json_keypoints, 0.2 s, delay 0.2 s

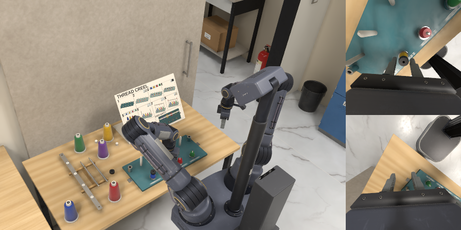R 386 -332 181, 0 0 -100, -65 76 0, 44. L 402 43 69, 0 0 -100, -83 -56 0, 37. Base. Camera -525 847 1436, 58 -51 -64, -62 -78 7
{"right": {"points": [386.4, -332.0, 300.9, 406.8, -356.4, 180.9, 365.6, -307.8, 180.9]}, "left": {"points": [402.1, 42.4, 189.0, 379.0, 26.8, 68.8, 425.9, 58.8, 69.1]}, "base": [0.0, 0.0, 0.000]}

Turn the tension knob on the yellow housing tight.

{"right": {"points": [386.5, -331.9, 300.8, 406.8, -356.4, 180.8, 365.6, -307.7, 180.8]}, "left": {"points": [403.4, 41.6, 189.0, 387.7, 18.5, 68.9, 419.0, 65.8, 69.1]}}
